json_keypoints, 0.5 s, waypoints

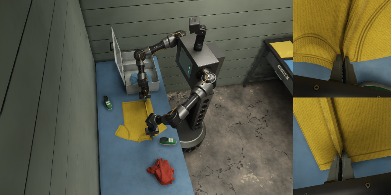R 443 -98 14, 0 0 -100, 99 -16 0, 4. L 503 285 14, 1 0 -100, -99 16 -1, 4. Base. Camera 830 1129 1772, -19 -57 -80, -95 31 0
{"right": {"points": [442.4, -97.7, 134.4, 431.2, -96.2, 14.4, 454.6, -99.9, 14.5]}, "left": {"points": [502.6, 284.9, 134.4, 491.6, 286.8, 14.3, 515.2, 283.1, 14.5]}, "base": [0.0, 0.0, 0.000]}

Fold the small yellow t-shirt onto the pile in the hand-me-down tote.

{"right": {"points": [448.6, -99.7, 148.0, 438.8, -98.7, 28.0, 459.3, -101.9, 28.1]}, "left": {"points": [507.3, 284.5, 147.4, 497.8, 286.4, 27.4, 517.5, 283.3, 27.4]}, "base": [0.1, 0.0, 0.000]}
